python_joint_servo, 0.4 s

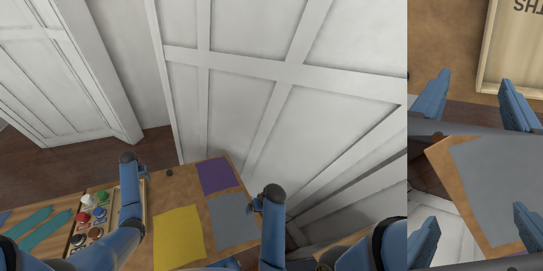R joints 16 -14 128 0 -114 -16, 337 -285 120, 0 0 -100, 0 100 0, 94. L joints 17 18 89 0 -107 -3, 536 352 107, 0 0 -100, -24 97 0, 62. Torso joints 725. Base. Camera 132 -3 875, 71 -3 -71, -4 -100 0
right.servo_j([0.277, -0.243, 2.241, 0.003, -1.986, -0.277])
right.gripper.move(0.094)
left.servo_j([0.297, 0.319, 1.555, -0.001, -1.862, -0.051])
left.gripper.move(0.062)
torso.move(0.725)
base.move(0.000, 0.000, 0.000)

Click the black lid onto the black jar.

left.servo_j([0.119, 0.435, 1.379, 0.002, -1.800, 0.127])
